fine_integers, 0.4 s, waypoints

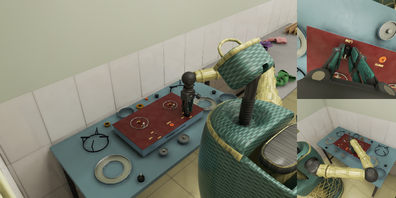R 581 -236 124, 1 0 -100, -6 100 0, 23. Base. Camera -328 695 1080, 68 -47 -56, -60 -80 -6
58129,-23634,12390,-947,31335,40,2266,0,0,0

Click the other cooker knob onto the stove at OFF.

56166,-17738,14724,433,31385,-37,2965,-24,0,-1
